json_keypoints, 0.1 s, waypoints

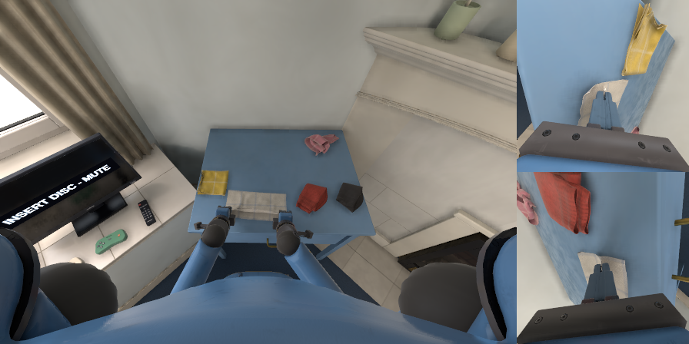R 406 -105 205, 70 -5 -71, -71 5 -71, 2. L 425 132 205, 70 -5 -71, 71 -5 70, 2. Base. Head 0 56. Camera 101 0 987, 56 0 -83, 0 -100 0
{"right": {"points": [321.4, -99.7, 290.2, 413.6, -105.7, 212.8, 398.1, -104.6, 197.3]}, "left": {"points": [340.7, 137.2, 290.1, 432.7, 130.9, 212.5, 416.9, 132.1, 196.9]}, "base": [0.0, 0.0, 0.000], "head": [0.000, 0.981]}

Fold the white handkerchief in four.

{"right": {"points": [317.7, -100.2, 285.0, 409.5, -106.1, 207.3, 395.4, -105.1, 193.1]}, "left": {"points": [337.4, 137.9, 284.5, 429.2, 131.6, 206.7, 414.7, 132.7, 192.3]}, "base": [0.2, 0.0, 0.000], "head": [0.001, 0.992]}
